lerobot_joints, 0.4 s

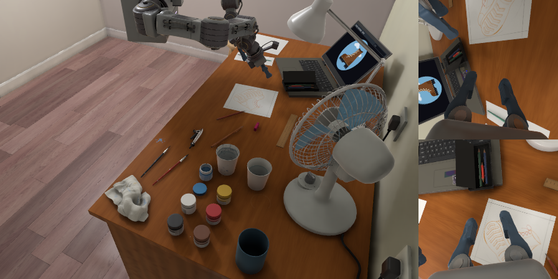R joints 94 30 76 99 56 26 138, 486 -105 110, 55 15 -82, 27 -96 1, 40. L joints 123 6 35 116 15 23 62, 415 31 108, 50 -36 -79, -64 45 -62, 40. Torso joints 431. Base. Camera 335 -1237 749, -6 73 -68, 100 9 1
{"right_j1.pos": 94.0, "right_j2.pos": 30.2, "right_j3.pos": 76.1, "right_j4.pos": 99.5, "right_j5.pos": 55.7, "right_j6.pos": 26.2, "right_j7.pos": 138.3, "right_grip.pos": 56, "left_j1.pos": 122.9, "left_j2.pos": 6.2, "left_j3.pos": 34.9, "left_j4.pos": 115.9, "left_j5.pos": 15.4, "left_j6.pos": 22.5, "left_j7.pos": 61.9, "left_grip.pos": 56, "t1.pos": 431.0, "forward.pos": 0.0, "left.pos": 0.0, "turn_left.pos": 0.0}

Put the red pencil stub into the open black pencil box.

{"done": true}
